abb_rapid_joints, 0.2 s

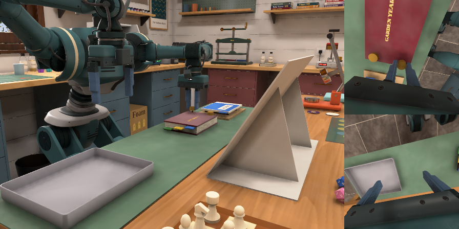R joints -22 126 26 109 121 -79 31, 402 -338 168, 0 0 -100, 0 100 0, 110. L joints 91 36 -89 113 91 -92 166, 401 111 61, 1 0 -100, -100 1 -1, 23. Torso joints 261. Base. Camera 890 -880 291, -49 84 -23, 86 51 1
T_ROB_R: MoveAbsJ [-22.5,125.7,26.0,108.8,121.0,-79.1,30.9], vmax, fine, tool0;
T_ROB_R: g_MoveTo 110.0;
T_ROB_L: MoveAbsJ [90.9,36.5,-88.5,113.1,91.0,-91.7,165.9], vmax, fine, tool0;
T_ROB_L: g_MoveTo 23.1;
Set_torso [260.8];
Set_base [0.0,0.0,0.0];

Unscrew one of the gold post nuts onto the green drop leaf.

T_ROB_L: MoveAbsJ [91.3,38.1,-88.1,113.7,91.6,-92.2,164.9], vmax, fine, tool0;
T_ROB_L: g_MoveTo 18.8;
Set_base [-0.2,0.1,0.0];
